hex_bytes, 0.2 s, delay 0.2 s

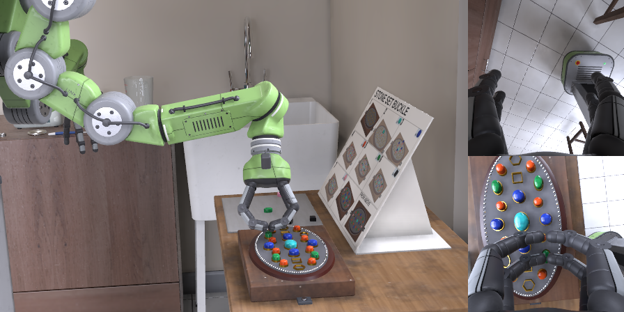R 47 482 1409, -1 91 -42, -100 -1 2, 1, tips 18 -9 131, 18 8 131, -18 9 131, -18 -8 131. L -458 455 2163, 0 100 0, 48 0 -88, 126, tips 18 74 147, 18 -74 147, -18 -74 147, -18 74 147. Base. Camera 541, -1 23 97, 100 4 0

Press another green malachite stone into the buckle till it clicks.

7EA810869800800800FFF8007FF7DE8007CC7D48007E17D680082A7D87F47EF8047F9804800000800800800800800800800800800800800800800800800
